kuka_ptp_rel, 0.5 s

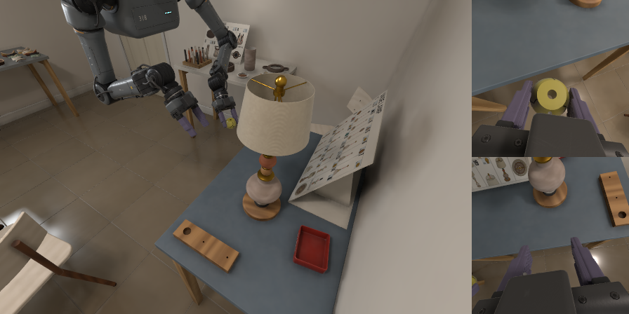R joints -14 2 0 130 -7 -77 8, 459 -238 991, 64 1 -77, 1 -100 0, 60. L joints 21 35 -75 107 8 -47 46, 421 27 846, 61 -36 -71, -50 -86 0, 53. Torso joints 512. Base. Camera 898 -697 1428, -38 62 -68, 85 53 0

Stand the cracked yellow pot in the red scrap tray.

R: PTP_REL {A1 -0.21, A2 0.30, A3 -0.28, A4 0.11, A5 0.20, A6 0.06, A7 0.24}
L: PTP_REL {A1 -0.10, A2 0.15, A3 -0.08, A4 0.15, A5 0.13, A6 -0.01, A7 -0.06}
L: GRIP(45.0)
SET_base({forward 30.8, left -66.3, turn_left 0.29})
